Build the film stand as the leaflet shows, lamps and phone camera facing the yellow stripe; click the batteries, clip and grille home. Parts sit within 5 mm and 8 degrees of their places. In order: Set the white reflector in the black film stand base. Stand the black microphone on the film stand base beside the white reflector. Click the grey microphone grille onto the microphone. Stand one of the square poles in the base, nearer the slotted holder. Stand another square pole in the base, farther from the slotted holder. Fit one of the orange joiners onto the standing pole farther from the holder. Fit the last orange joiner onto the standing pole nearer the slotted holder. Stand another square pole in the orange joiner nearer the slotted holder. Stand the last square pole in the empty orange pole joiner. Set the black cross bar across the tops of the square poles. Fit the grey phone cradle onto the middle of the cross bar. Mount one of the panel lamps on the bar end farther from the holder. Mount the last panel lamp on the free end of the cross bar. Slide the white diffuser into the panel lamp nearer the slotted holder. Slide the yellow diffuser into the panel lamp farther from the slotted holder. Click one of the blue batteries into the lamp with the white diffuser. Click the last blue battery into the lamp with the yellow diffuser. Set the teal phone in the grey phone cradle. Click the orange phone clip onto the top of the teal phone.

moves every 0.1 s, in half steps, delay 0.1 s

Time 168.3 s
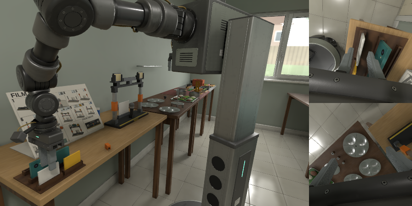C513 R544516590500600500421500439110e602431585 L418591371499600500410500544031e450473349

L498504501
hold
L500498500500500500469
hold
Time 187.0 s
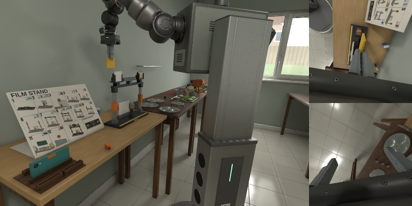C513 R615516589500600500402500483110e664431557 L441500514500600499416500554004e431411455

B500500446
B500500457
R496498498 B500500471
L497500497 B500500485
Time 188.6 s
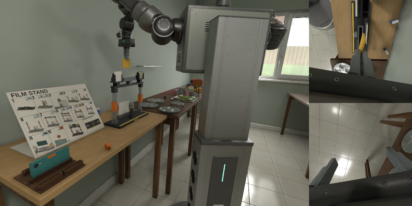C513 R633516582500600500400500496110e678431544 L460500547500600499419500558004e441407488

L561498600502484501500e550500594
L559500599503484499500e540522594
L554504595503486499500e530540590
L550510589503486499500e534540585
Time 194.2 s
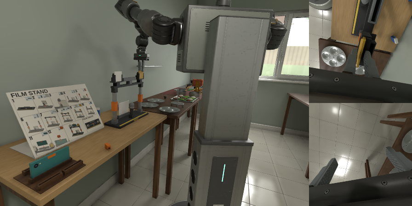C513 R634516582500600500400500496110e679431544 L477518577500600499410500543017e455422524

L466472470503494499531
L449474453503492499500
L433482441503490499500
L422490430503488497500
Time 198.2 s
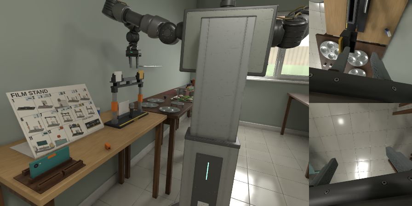C513 R679516553500600500405500532110e707431501 L461517577506599511411500546048e437432514

L436562476504490498500
L428570473504488498500
L424574471504486498500
L424576471506486500500
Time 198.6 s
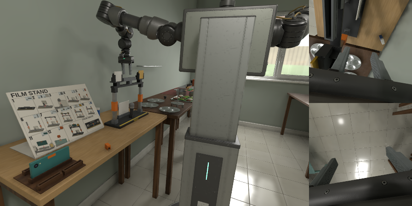C513 R679516552500600500405500532110e707431501 L446532572507599514408501538048e433438506

R500500500 L424576469506486500500
L420578469506486500500
L420576469506486498500
L422576471506486498500
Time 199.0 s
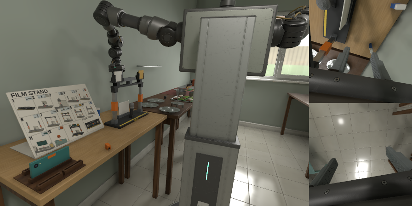C513 R679516552500600500405500532110e707431501 L432546566506598519405500530048e431441502

L424576471504486500500
L422578471504486500500
L422576471506484500500
L424574471506486500500
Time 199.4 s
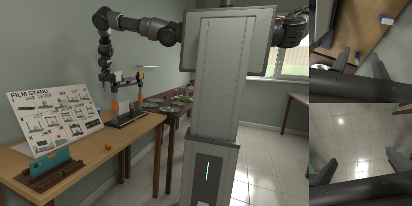C513 R679516553500600500405500532110e707431501 L416562560505597523402500520048e429448504

L428576473506486500500
L434578476506488500500
L448574480504490500500
L464564486502494500500
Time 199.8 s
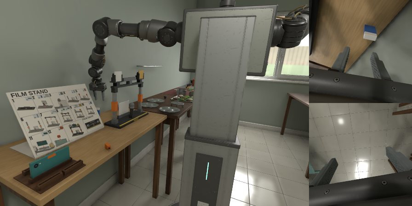C513 R679516552500600500405500532110e707431501 L402578555504596526401500512048e429460508

L480548492502496502500
L492532496
L500516498
L500504498500500500500
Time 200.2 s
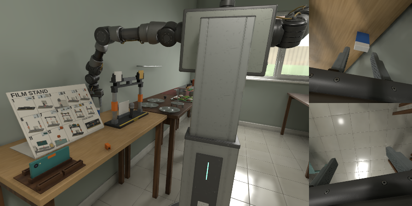C513 R679516553500600500405500532110e707431501 L399585554502596527401500511048e430467511

hold
hold
L500504502
L500510504
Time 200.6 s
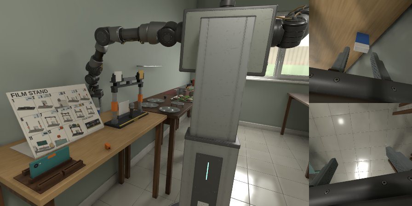C513 R679516553500600500405500532110e707431501 L399585554503596527401500511048e430467511

L500522504
L498528502
L500526502
L500518500
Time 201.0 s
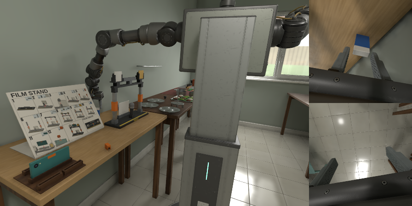C513 R679516553500600500405500532110e707431501 L399591555503596527401500511048e431472514

L500510498
hold
hold
L500500500502500500460
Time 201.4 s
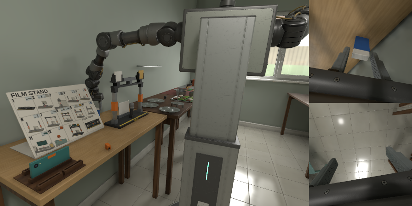C513 R679516552500600500405500532110e707431501 L399592555503596527401500511048e431474514

L500500502502500500460
L500500500500500500460
L500498500500500500460
hold
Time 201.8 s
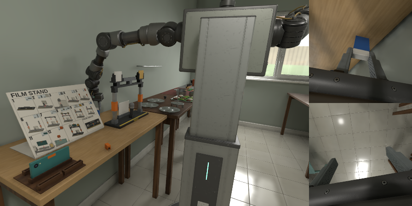C513 R679516553500600500405500532110e707431501 L399592555503596528401500511035e431474514

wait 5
L502488500500502500500
L504474500
L508452498500508500500
L518432498500518500500
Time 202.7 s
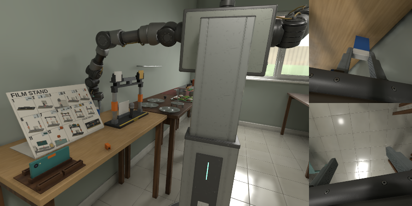C513 R679516553500600500405500532110e707431501 L399588555503596528401500512035e430469512

L528412496500530500500
L540402494500542498500
L546400492498550498500
L550400494498554498500
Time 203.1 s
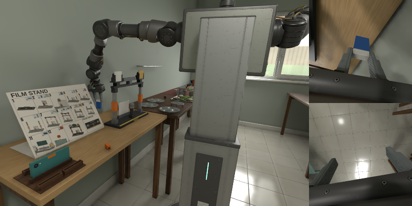C513 R679516552500600500405500532110e707431501 L405571554509596526406500535035e429452505

L554400492500556498500
L554400492500556498500
L552398492500556500500
L552400492500558500500
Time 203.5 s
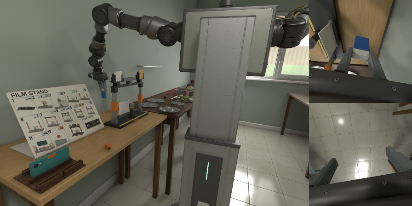C513 R679516553500600500405500532110e707431501 L417548552519596519430500571035e432434501

L552400490500558498500
L552400488500556498500
L548404484500554498500
L546410476500556498500
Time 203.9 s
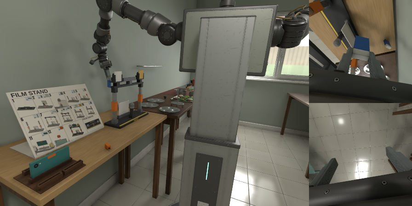C513 R679516553500600500405500532110e707431501 L428527549526596510464500593035e440417500

L544420460498556498500
L540430444500556500500
L535442424500556500500
L531452408500556498500
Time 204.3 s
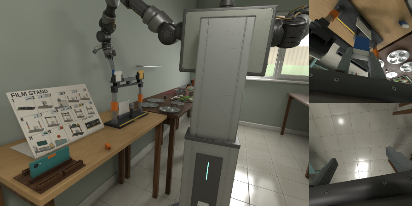C513 R679516553500600500405500532110e707431501 L435514541527596501498500600035e451402498

L527462404498552498500
L523474410498548500500
L517490430498538500500e536468500
L514502448500530500500e522482506
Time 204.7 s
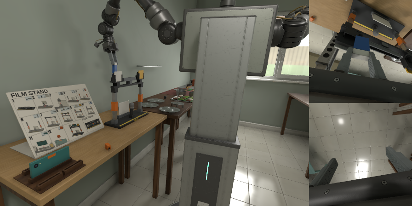C513 R679516552500600500405500532110e707431501 L441507521526596490536500593035e461392495

L508512472500516498500
L502516486500506500500
L500512496500502500500
hold
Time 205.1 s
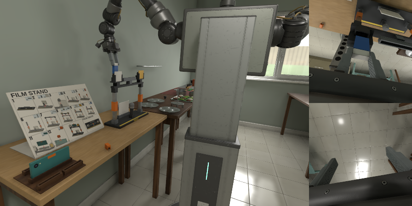C513 R679516553500600500405500532110e707431501 L442510517525596488543500590035e461392496

hold
hold
hold
hold
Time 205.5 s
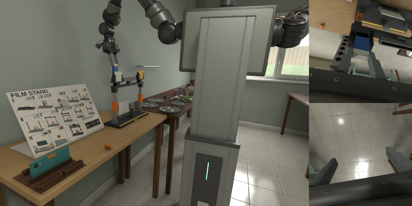C513 R679516553500600500405500532110e707430501 L442509517525596488543500590035e461392496

hold
hold
hold
hold
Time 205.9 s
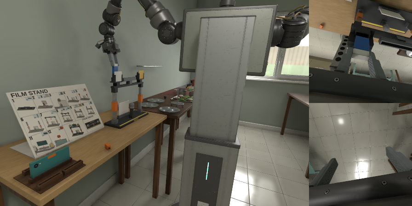C513 R679516553500600500405500532110e707430501 L442510517525596488543500590035e461392496

L500502500
L500508500
L498510498
L498510498
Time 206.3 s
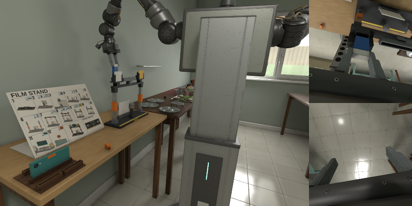C513 R679516553500600500405500532110e707430501 L442511517525596488543500590035e460393497

L500510500
L502510500
L502508500
L500508500
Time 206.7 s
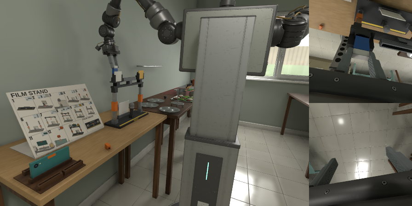C513 R679516553500600500405500532110e707430501 L442513517525596488543500590035e459394497

L500510500
L500510498
L500510498
L500508500
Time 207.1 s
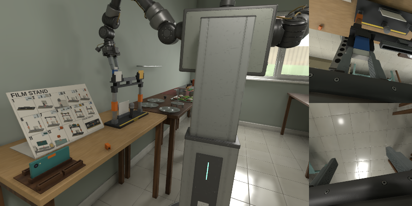C513 R679516553500600500405500532110e707430501 L442515516525596488543500590035e457395498

L500506500
hold
hold
hold
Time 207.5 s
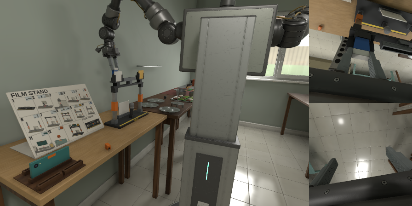C513 R679516552500600500405500532110e707430501 L442516517525596488543500590035e457396498

hold
hold
L500508500
L500514500
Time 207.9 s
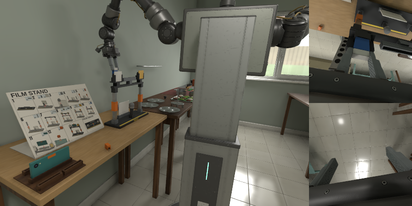C513 R679516552500600500405500532110e707430501 L442516517525596488543500590035e457396498

L500518500
L500520500
L500520500
L502524498
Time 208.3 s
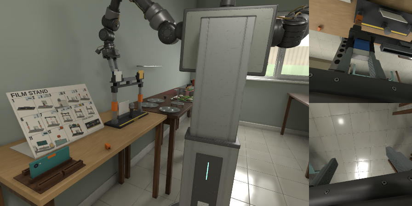C513 R679516552500600500405500532110e707430501 L442518517525596488543500590035e455398499

L500526500
L500524500
L500524500
L500522500
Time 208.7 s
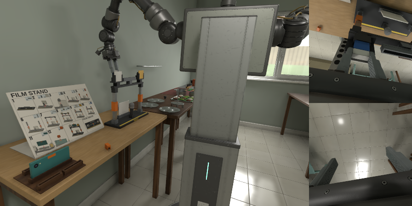C513 R680516552500600500405500532110e707430501 L442519516525596488543500590035e454399499

L498512500
L498502500
L498500500
hold
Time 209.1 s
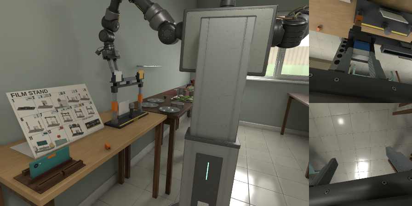C513 R679516553500600500405500532110e707431501 L442519517525596488544500590035e455398498

hold
hold
L502500500
hold
